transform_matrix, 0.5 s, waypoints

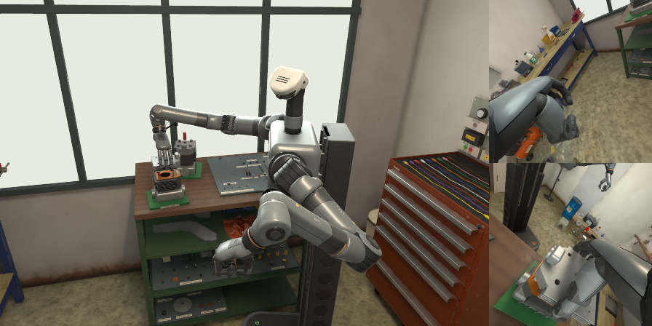R 611 -319 207, 2 0 -100, -40 92 -1, 96, tips 17 -14 121, 30 112 119, 6 112 122, -18 112 119. L 221 510 284, 0 0 -100, -98 19 0, 10, tips 18 -28 107, 26 -65 109, 6 -44 75, -13 -40 67. Camera 156 1247 957, 5 -90 -43, -100 -6 2
right matrix: -0.918 -0.395 0.020 0.611 -0.395 0.919 0.002 -0.319 -0.019 -0.006 -1.000 0.207; gripper: 0.096; thumb: 0.017 -0.014 0.121; index: 0.030 0.112 0.119; middle: 0.006 0.112 0.122; ring: -0.018 0.112 0.119
left matrix: -0.194 -0.981 -0.002 0.221 -0.981 0.194 -0.001 0.510 0.002 0.001 -1.000 0.284; gripper: 0.010; thumb: 0.018 -0.028 0.107; index: 0.026 -0.065 0.109; middle: 0.006 -0.044 0.075; ring: -0.013 -0.040 0.067

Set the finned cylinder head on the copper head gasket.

right matrix: -0.918 -0.395 0.022 0.610 -0.395 0.919 0.003 -0.319 -0.021 -0.006 -1.000 0.198; gripper: 0.094; thumb: 0.015 0.007 0.124; index: 0.030 0.094 0.124; middle: 0.006 0.097 0.124; ring: -0.019 0.102 0.122
left matrix: -0.189 -0.982 -0.001 0.221 -0.982 0.189 -0.002 0.510 0.002 0.000 -1.000 0.284; gripper: 0.009; thumb: 0.018 -0.028 0.108; index: 0.025 -0.065 0.109; middle: 0.006 -0.044 0.074
